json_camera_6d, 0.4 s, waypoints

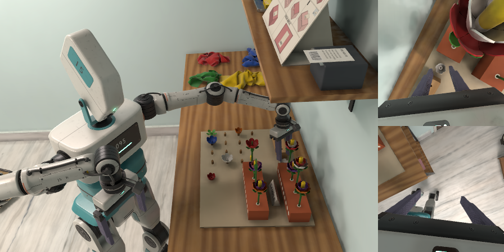R -186 291 995, 8 79 61, -59 53 -61, 128. L 445 137 1558, 16 85 51, -81 40 -42, 52. Base. Camera 1164, -8 -79 -61
{"right": {"position": [-0.186, 0.291, 0.995], "rotation": [0.803, 0.314, -0.506, -0.591, 0.530, -0.608], "gripper": 0.128}, "left": {"position": [0.445, 0.137, 1.558], "rotation": [0.559, 0.350, -0.751, -0.814, 0.402, -0.419], "gripper": 0.052}, "base": [0.000, 0.000, 0.000]}

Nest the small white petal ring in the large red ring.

{"right": {"position": [-0.187, 0.291, 0.996], "rotation": [0.803, 0.315, -0.506, -0.591, 0.530, -0.608], "gripper": 0.128}, "left": {"position": [0.450, 0.160, 1.576], "rotation": [0.560, 0.350, -0.751, -0.814, 0.403, -0.419], "gripper": 0.052}, "base": [0.000, 0.000, 0.000]}
